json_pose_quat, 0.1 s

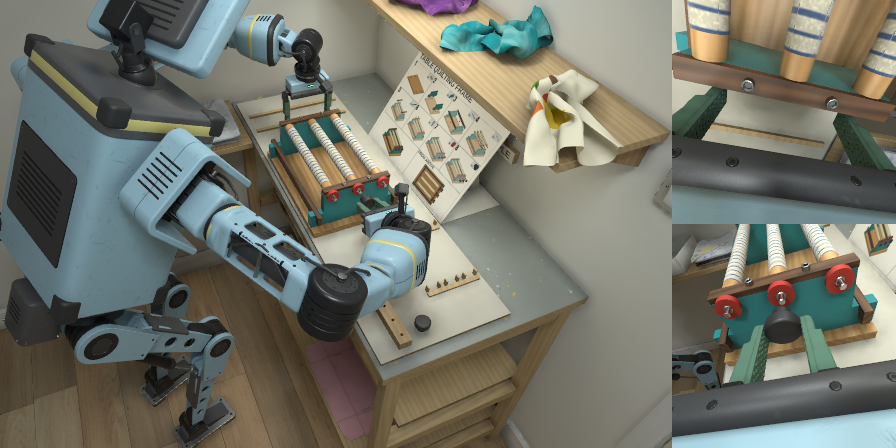R 458 -348 121, 32 88 -35, 94 -35 -2, 34. L 596 28 126, 0 1 -100, -94 34 1, 110. Base. Camera -256 -940 992, 50 49 -71, 72 -69 3
{"right": {"position": [0.458, -0.348, 0.121], "rotation": [0.331, -0.677, -0.465, -0.465], "gripper": 0.034}, "left": {"position": [0.596, 0.028, 0.126], "rotation": [0.000, -0.575, 0.818, 0.004], "gripper": 0.110}, "base": [0.000, 0.000, 0.000]}

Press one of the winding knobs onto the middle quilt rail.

{"right": {"position": [0.464, -0.335, 0.120], "rotation": [0.330, -0.669, -0.472, -0.470], "gripper": 0.000}, "left": {"position": [0.597, 0.028, 0.126]}}
